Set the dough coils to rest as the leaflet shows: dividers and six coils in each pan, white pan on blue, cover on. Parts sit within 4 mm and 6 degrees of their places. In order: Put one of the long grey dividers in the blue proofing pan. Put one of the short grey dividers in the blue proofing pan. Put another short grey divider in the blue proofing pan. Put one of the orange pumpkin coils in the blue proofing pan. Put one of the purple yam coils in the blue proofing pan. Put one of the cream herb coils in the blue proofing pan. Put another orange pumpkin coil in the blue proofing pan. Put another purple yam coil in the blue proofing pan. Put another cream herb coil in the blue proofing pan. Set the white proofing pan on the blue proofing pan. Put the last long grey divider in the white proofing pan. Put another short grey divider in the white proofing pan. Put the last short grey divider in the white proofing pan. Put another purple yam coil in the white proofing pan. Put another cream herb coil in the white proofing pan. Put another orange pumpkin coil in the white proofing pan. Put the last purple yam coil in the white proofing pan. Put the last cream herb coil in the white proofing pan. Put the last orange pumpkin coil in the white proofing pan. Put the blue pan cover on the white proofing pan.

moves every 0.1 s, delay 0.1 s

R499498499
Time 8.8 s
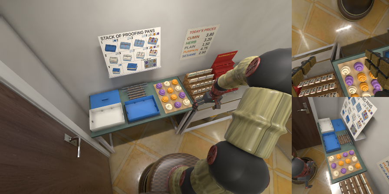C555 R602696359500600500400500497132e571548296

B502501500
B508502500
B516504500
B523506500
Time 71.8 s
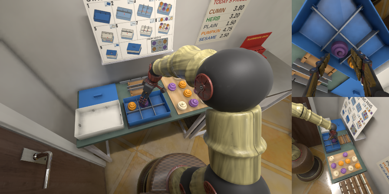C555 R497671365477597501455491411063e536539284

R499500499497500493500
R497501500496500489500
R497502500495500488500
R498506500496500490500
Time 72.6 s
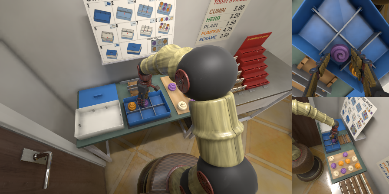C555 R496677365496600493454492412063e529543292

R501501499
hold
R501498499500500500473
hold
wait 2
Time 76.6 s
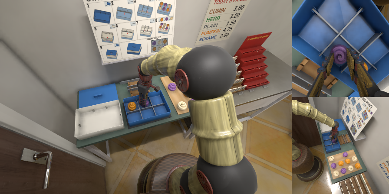C555 R497678365497600493454492412037e529544292

hold
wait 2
R501500499
R501501499500500500531
R501501498
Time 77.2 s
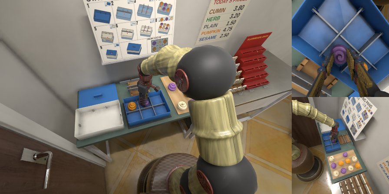C555 R497678365497600493454492412037e529544293

hold
hold
hold
hold
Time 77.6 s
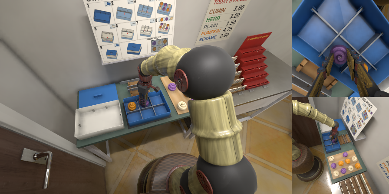C555 R497679365497600493454492412041e529544293

hold
hold
hold
hold
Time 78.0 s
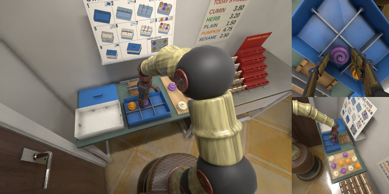C555 R497679365497600493454492412069e529544293

hold
R501495500
R501492500
R501488499
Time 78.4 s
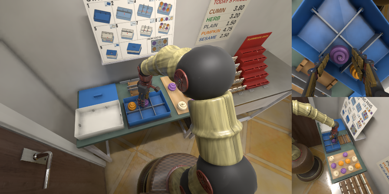C555 R497678365497600493454492412068e529544293

R501486499
R501484499
R501485499
R501490499
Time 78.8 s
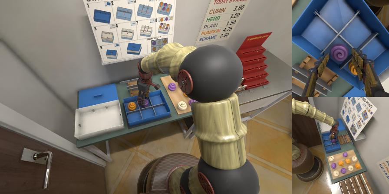C555 R497673365497600493454492412068e530542290

hold
hold
R504488499
R511478498501500500503
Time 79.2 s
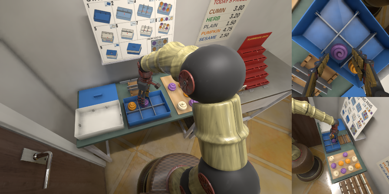C555 R497671365497600493454492412068e530541289

R528479497
R545488495
R555495495
R558498495
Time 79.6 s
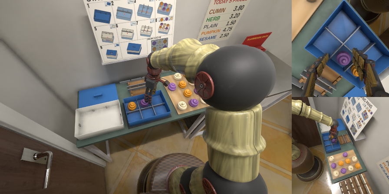C555 R511664364496600494454493412071e536538284

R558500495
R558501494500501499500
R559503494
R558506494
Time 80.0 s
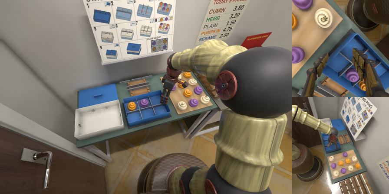C555 R535665362495600494453493412071e543536280

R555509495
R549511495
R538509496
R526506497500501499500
